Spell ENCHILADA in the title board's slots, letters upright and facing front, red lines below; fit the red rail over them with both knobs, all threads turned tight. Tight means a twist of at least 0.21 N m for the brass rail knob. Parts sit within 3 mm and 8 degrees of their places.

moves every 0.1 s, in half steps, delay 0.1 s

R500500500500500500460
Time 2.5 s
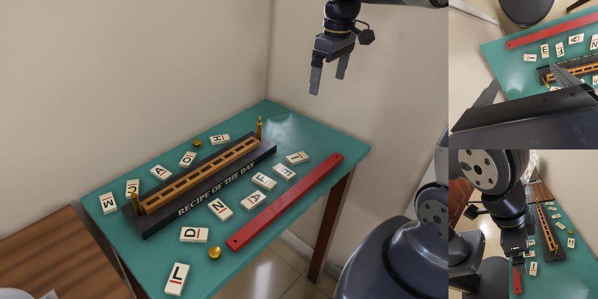C539 R565593426500600499426500432110e591513349

R498504498500504500460
R497508495500512500460
R495512493502522502460
R493516493505532505460
R492520490507542507500
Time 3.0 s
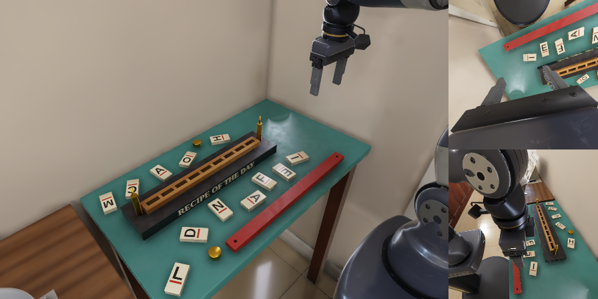C539 R564596425499600501417499445072e591512348

R490524490507552507500
R488526490506560509500
R488528490506564511500
R488528488506564511500
R486528487504564513500
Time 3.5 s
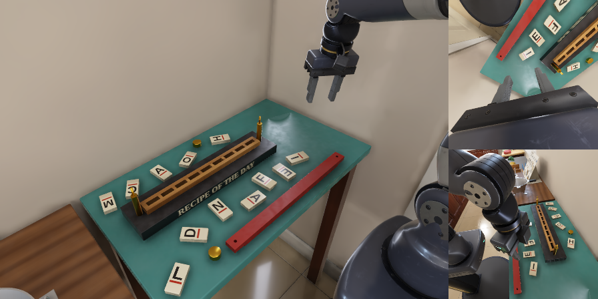C539 R561603422493599509400493497050e592512344

R486528487503562515500
R488530490503564517500
R488530488501564516500
R486530487499564516500
R486528487499562518500
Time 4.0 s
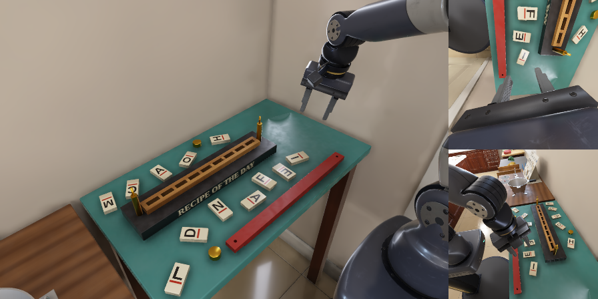C539 R557612419487598517418480553050e593511342

R486528487499562518500
R488530488498564520500
R488532488496562520500
R486532487496562520500
R486530487494562521500
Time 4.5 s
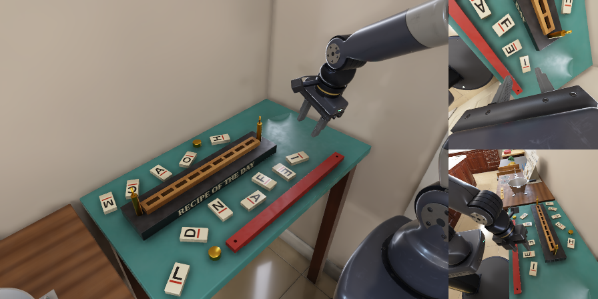C539 R553620415482596524465471589050e592511342

R488530488494562521500
R488532488492562521500
R488532488492560523500
R488534488492560523500
R488534486492560523500
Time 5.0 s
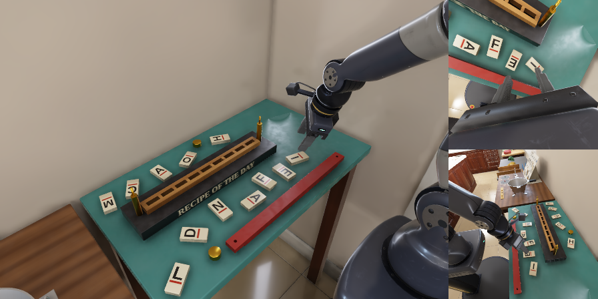C539 R550629412478593528526477594050e590512345

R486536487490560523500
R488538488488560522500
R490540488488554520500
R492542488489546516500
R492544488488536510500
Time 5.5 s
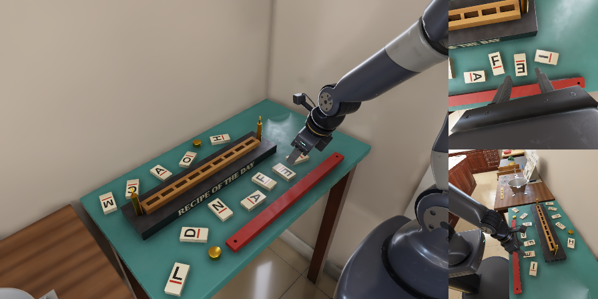C539 R547640409477592531572495570050e584514352

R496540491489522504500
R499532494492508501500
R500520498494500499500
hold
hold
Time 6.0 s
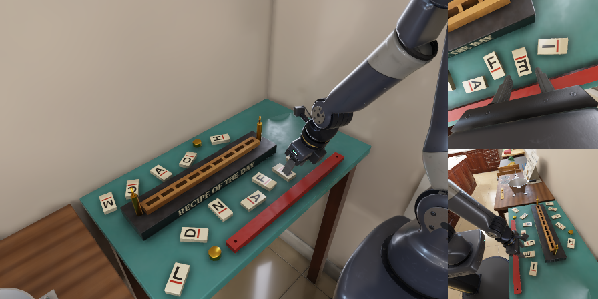C539 R546647407478594526578500563050e579517359

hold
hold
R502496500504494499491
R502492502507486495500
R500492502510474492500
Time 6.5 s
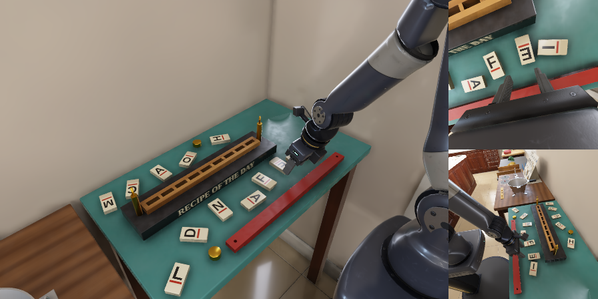C539 R546646408479594528575497566041e580517358

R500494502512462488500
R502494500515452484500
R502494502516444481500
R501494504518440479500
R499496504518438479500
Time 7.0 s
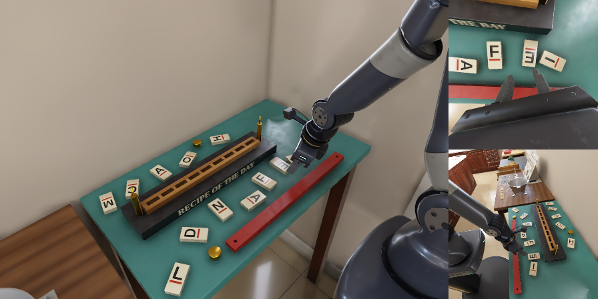C539 R546645408479593531536478591041e580516357

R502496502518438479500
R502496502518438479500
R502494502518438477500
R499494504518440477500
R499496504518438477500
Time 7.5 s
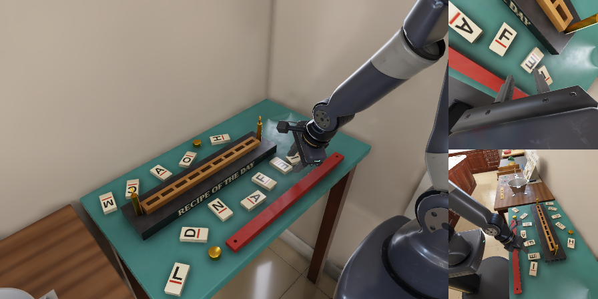C539 R546644409479591535475461588041e581516356

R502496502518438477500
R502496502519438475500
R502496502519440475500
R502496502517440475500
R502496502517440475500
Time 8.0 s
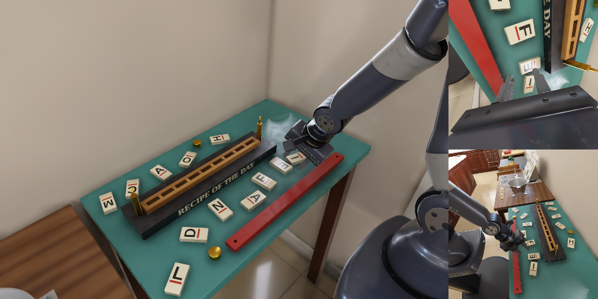C539 R546643410478590538424460551041e581515355

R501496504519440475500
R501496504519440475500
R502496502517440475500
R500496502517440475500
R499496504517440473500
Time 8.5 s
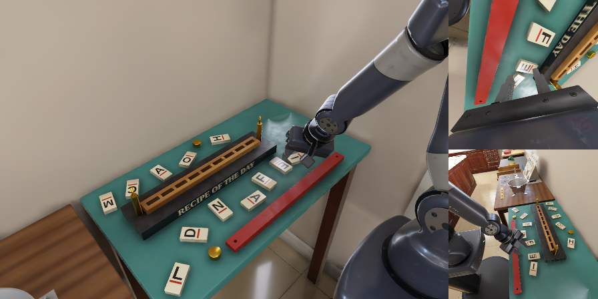C539 R546642411477589540403477494041e581515355

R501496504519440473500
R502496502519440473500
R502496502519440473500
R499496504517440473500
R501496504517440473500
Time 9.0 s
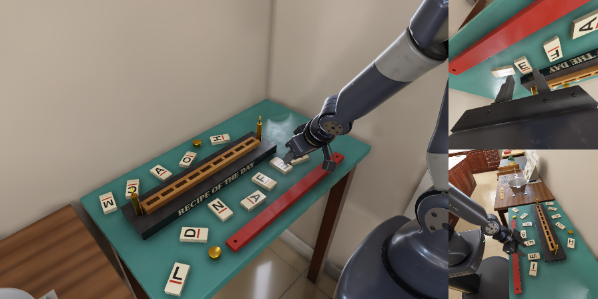C539 R546641412476587543420507440041e582515354

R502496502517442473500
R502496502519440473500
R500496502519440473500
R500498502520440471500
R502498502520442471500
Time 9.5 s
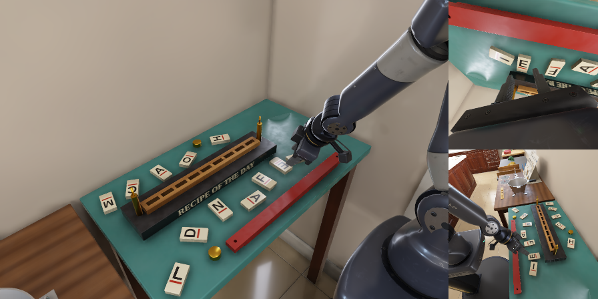C539 R546640412474586544469536412041e582515354

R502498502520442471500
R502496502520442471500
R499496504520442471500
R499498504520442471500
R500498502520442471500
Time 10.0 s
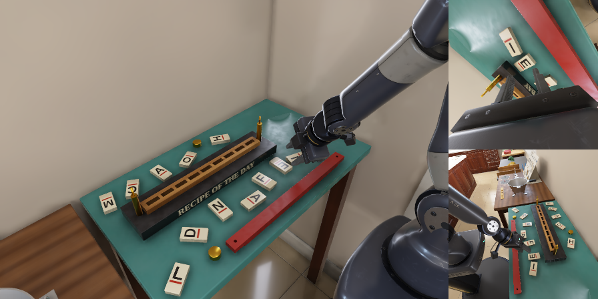C539 R546640413472585545530552420041e582515354

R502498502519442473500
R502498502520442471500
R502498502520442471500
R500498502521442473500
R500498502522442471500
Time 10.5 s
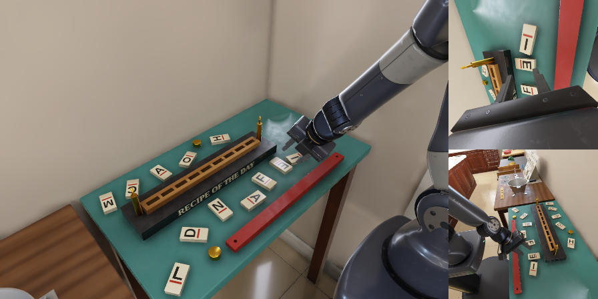C539 R546640414470584544578549461041e583515355

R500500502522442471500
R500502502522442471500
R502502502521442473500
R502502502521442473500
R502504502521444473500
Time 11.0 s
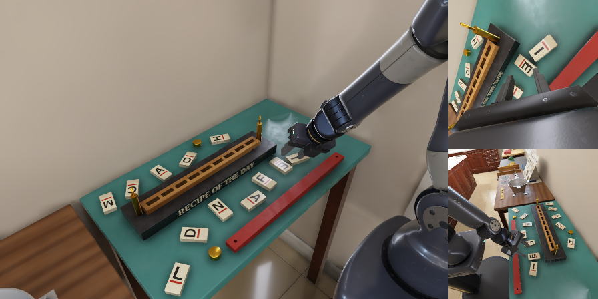C539 R546640414468584543595527518041e583515356

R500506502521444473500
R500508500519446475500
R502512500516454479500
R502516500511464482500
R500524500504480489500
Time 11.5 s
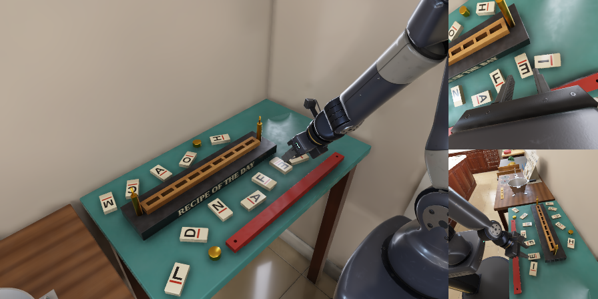C539 R546643415467585541580501560041e582517359

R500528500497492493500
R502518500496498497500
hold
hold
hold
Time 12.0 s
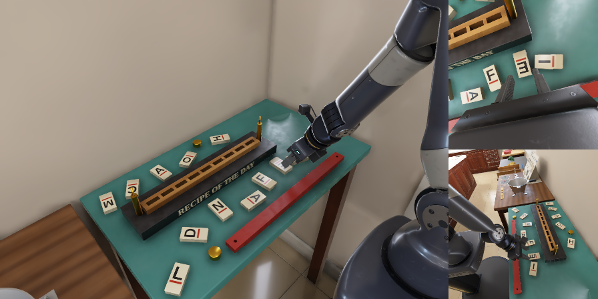C539 R546647415468587539577500563041e580518363

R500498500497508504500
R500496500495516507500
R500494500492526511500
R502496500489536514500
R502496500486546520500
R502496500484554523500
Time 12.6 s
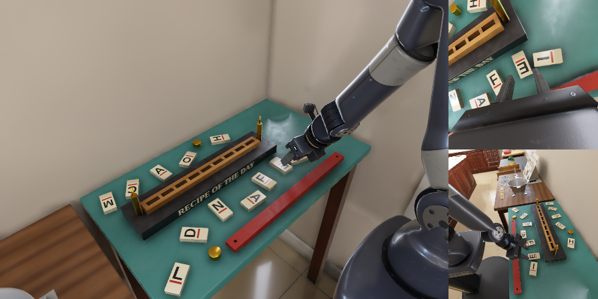C539 R546646415469586540589512543041e580518362

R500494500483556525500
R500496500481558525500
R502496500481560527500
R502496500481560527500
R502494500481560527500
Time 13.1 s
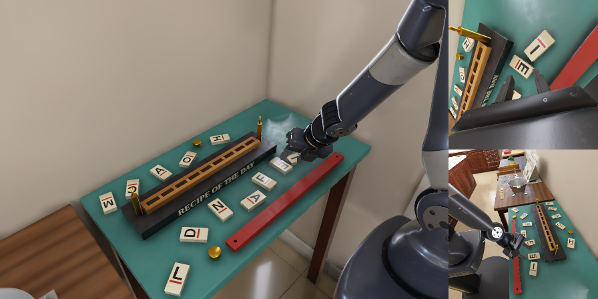C539 R546645415471586542592537488041e580517361

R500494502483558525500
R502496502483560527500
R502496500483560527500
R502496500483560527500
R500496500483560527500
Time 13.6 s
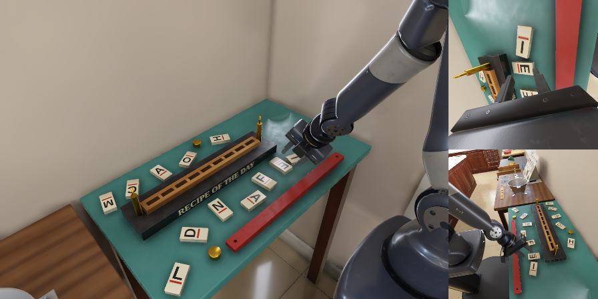C539 R546644415474586543558550436041e580517359

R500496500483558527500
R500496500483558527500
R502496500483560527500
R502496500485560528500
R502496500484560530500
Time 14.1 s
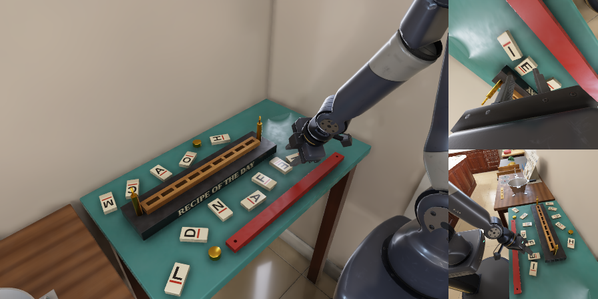C539 R546643415476587543500544410041e580516358

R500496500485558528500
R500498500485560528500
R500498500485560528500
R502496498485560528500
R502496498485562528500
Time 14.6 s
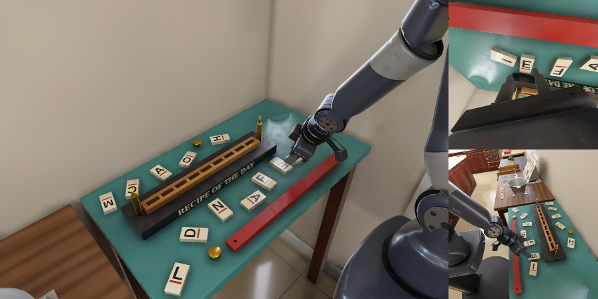C539 R546642416477587543442523422041e581516357

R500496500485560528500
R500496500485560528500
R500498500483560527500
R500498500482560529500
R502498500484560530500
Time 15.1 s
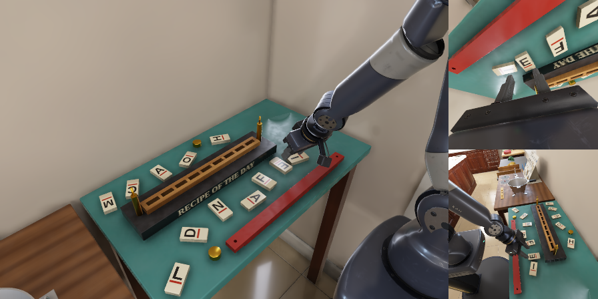C539 R546641416478588542406494465041e581516356

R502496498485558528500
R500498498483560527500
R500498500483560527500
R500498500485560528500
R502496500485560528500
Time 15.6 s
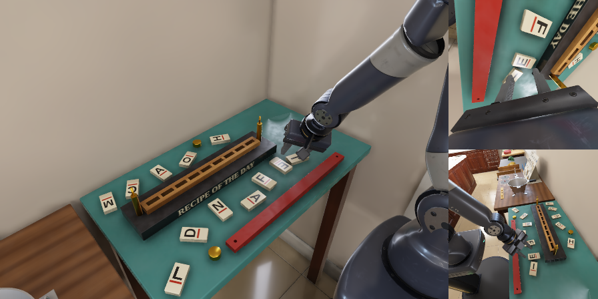C539 R546641416479589541408468523041e581516356

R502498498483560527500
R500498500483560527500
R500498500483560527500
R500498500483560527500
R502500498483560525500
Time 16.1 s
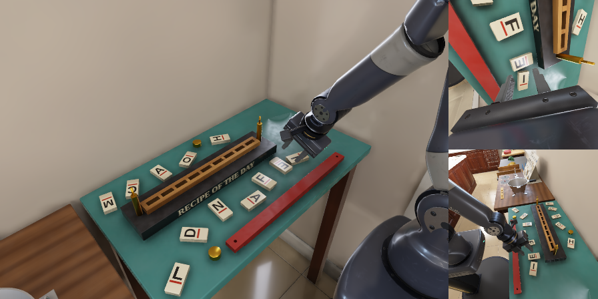C539 R546640415479590538446457572041e582515356

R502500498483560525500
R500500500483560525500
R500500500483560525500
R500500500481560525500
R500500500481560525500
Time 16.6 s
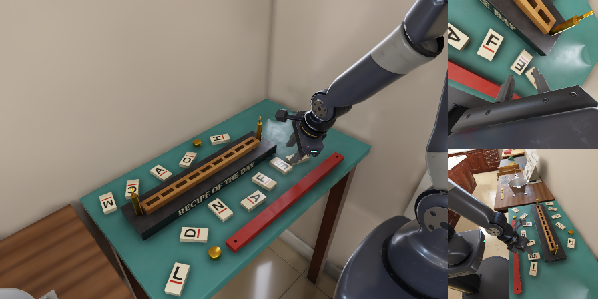C539 R546640415479591536505465593041e582516356

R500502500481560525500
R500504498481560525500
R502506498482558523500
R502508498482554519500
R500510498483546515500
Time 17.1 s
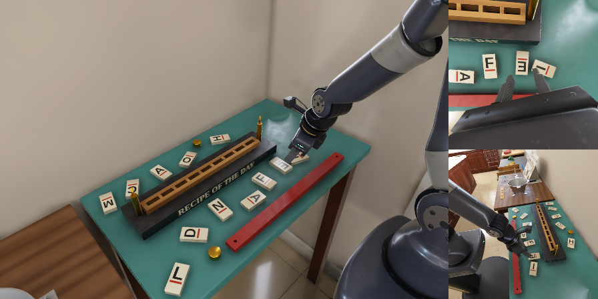C539 R546642415477592532560488579041e581516358

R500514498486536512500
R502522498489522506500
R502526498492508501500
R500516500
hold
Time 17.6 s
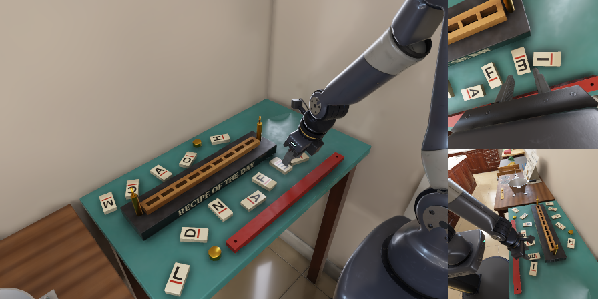C539 R546647415478594526577500563041e579518363

hold
hold
hold
R500508500502500502500
R500516500
R500524498
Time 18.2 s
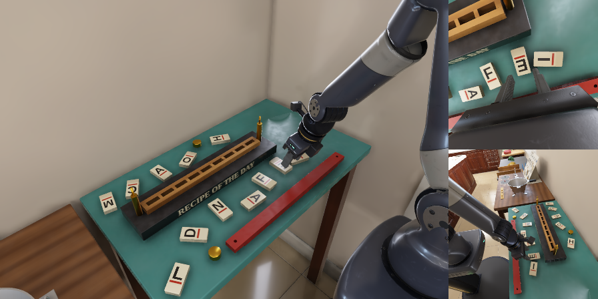C539 R546649415477594527577500564041e578519364

R500530498502500500500
R500530498500500500500
R502526498498500498500
R502520500
R500512500498500500481
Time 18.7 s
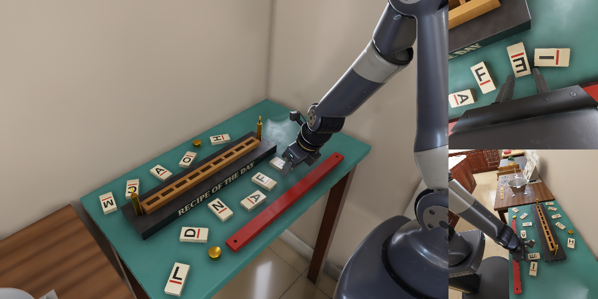C539 R546656415478594527577500564041e574523370

hold
hold
hold
R502496500
R500482500504498503500
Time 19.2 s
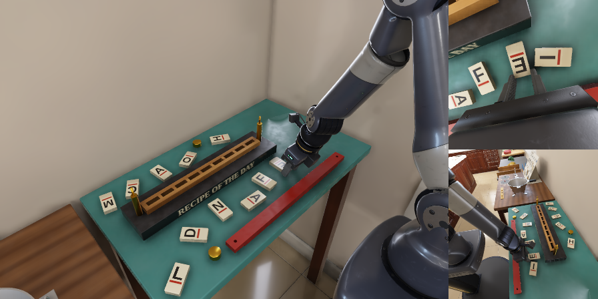C539 R546656415478594526577500564033e574523371

R494466499508496503500
R483454495514488503500
R471446491520478502500
R460448487527464499500
R448456482529452495500
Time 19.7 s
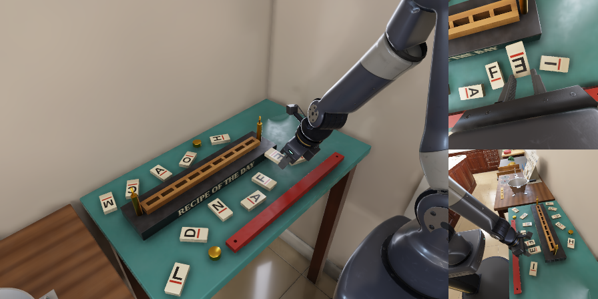C539 R540645413472589536565491575033e578518360

R441464479532444490500
R439468479535442488500
R437472476535444486500
R437474476535446484500
R435476476536448482500
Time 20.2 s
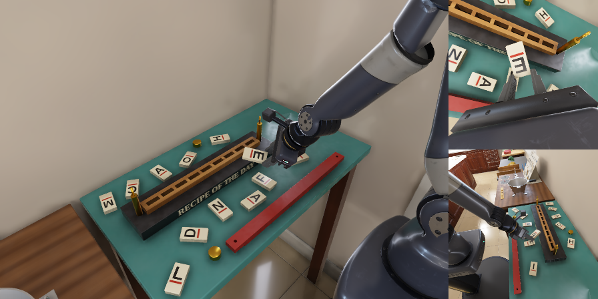C539 R524637407460580545517459589033e575516353

R435476476538448481500
R436478474538448481500
R436480474538448481500
R435480476540450479500
R435482476542452479500
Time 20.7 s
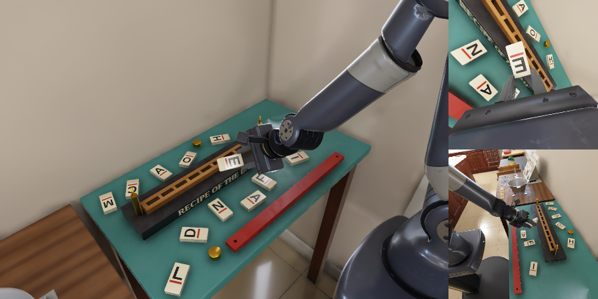C539 R506632401451571551468431565033e569517348

R436482474545454478500
R434482474545456476500
R434482474545458476500
R436484474545460476500
R434484474547460474500
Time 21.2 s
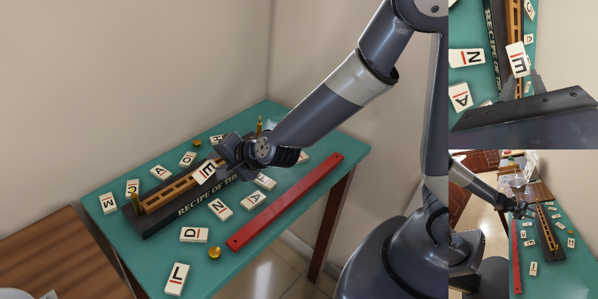C539 R488628393443559557435425513033e560520345

R432484473550462473500
R432484473552466471500
R434486474552468471500
R434486474552470469500
R434486474552474469500
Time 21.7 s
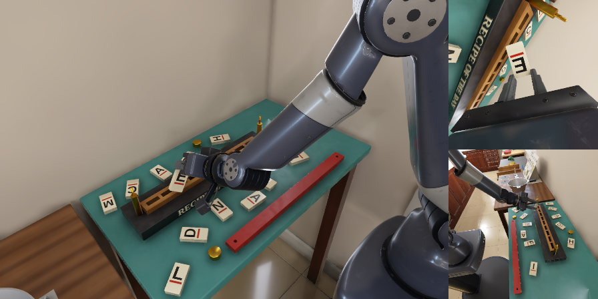C539 R470624386438547564422453459033e549525340

R436488474550478469500
R440492475548480470500
R449496478541484475500
R459502482532490479500
R470510488519494485500
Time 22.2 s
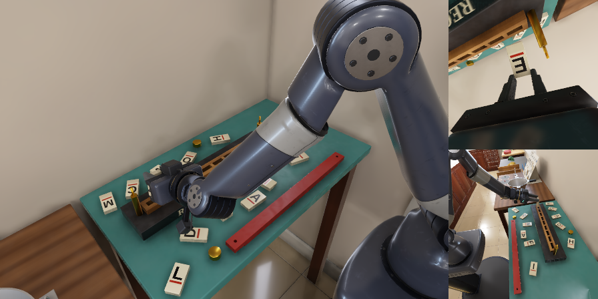C539 R454623380438535570424495435033e538533335

R483514493508496491500
R494510497
hold
R502498500
hold
hold
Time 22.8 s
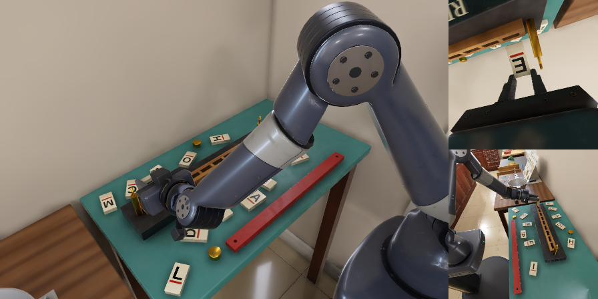C539 R451625379438535570425500434033e535535334

hold
R504498501
R504496501
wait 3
R504502501502500500500
R504506501
R504508501
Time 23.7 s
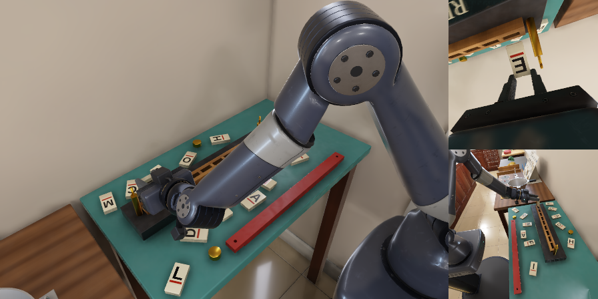C539 R452626379438534571425500434033e535536334

R504508501
R504510501
R504510501
R502510500
R502510500
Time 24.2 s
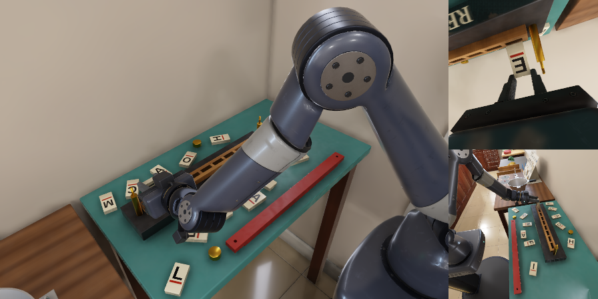C539 R452629379438534571425500434033e533537334

R502508500
R502508500
R502510500
R502510500
R504508501
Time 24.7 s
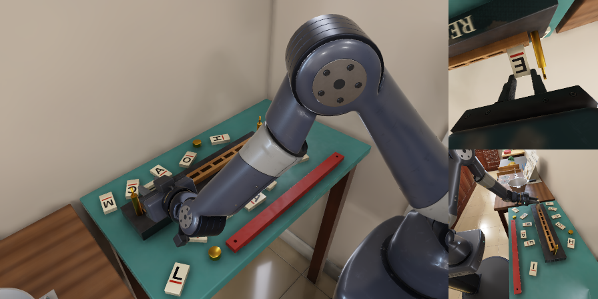C539 R452632379438534571425500434033e531539334

R504508501
hold
hold
hold
R502500498500500500510
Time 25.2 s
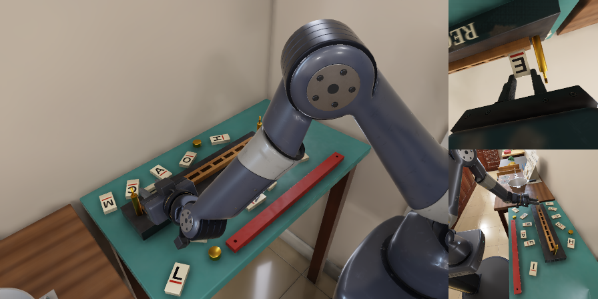C539 R452633379438534571425500434033e531540334

R502500498500500500505
R502498500
hold
R504490499
R509478494500498502500
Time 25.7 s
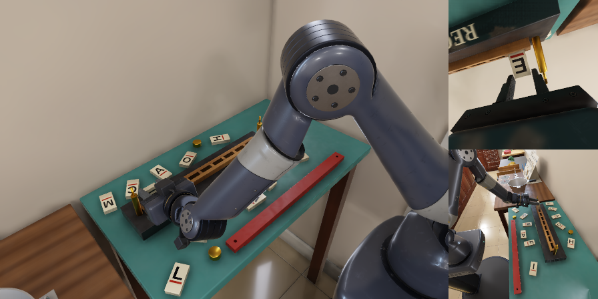C539 R452633379438534571425500434038e531540334

R518470491491494502500
R526470491480488500500
R533478496466482498512
R536492501452478493500
R542506506445480488500
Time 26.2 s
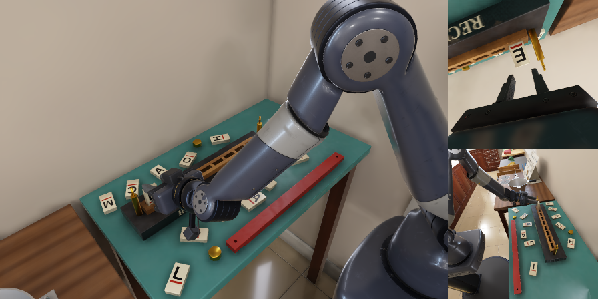C539 R458627377432546556432488428044e545528339

R546512506442482483500
R542514506447484480500
R539514507458488476500
R537516509466492475500
R537518509468494474500
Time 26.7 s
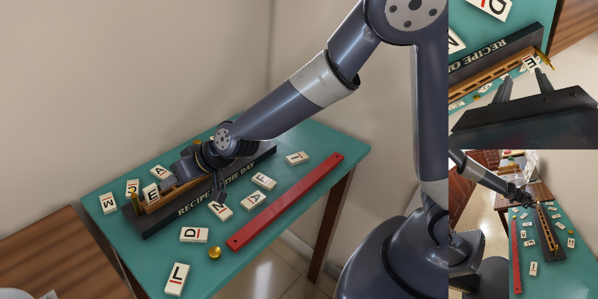C539 R468631378437576519438466430050e556522347

R543520510464494463500
R551524511462494452500
R556526514468496443500
R556526516472498440500
R550528515481498440500
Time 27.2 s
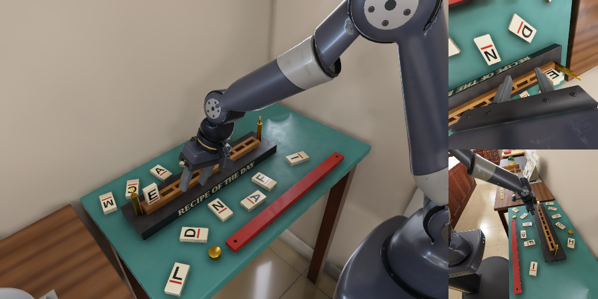C539 R481637382473596490427473437050e552527356

R543530512488500445500
R535532508492500456500
R526534505494500468500
R516532501495500481500
R506524499498500491500
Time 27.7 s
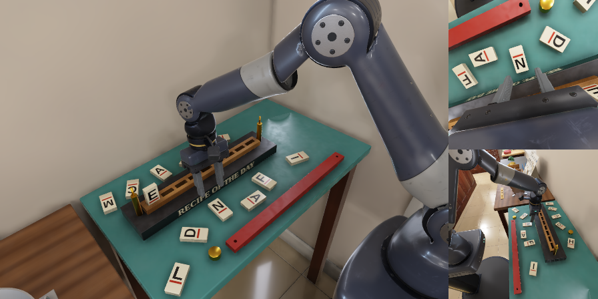C539 R490645385514597480421499439050e540539363

R504512499498500498500
hold
hold
R500504500
R500514500
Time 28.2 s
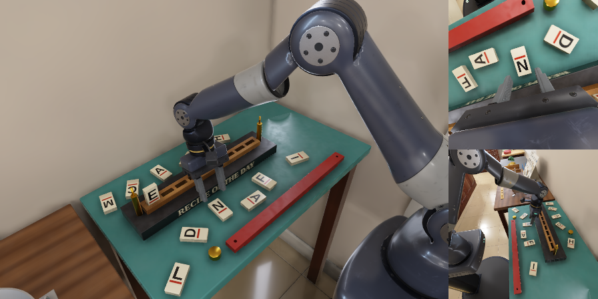C539 R490648385516597479421500439050e539540363

R500522500
R502528500
R502528500
R502522500
R502516500
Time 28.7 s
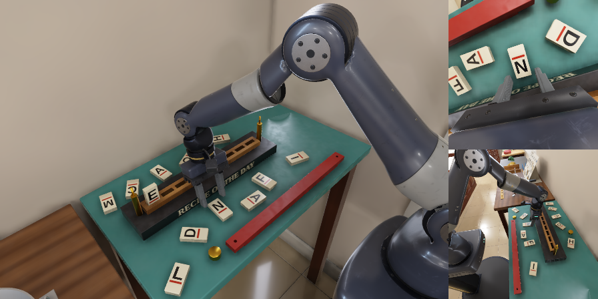C539 R490654385516597479421500439050e537543365

R502510500500500500472
hold
hold
hold
hold
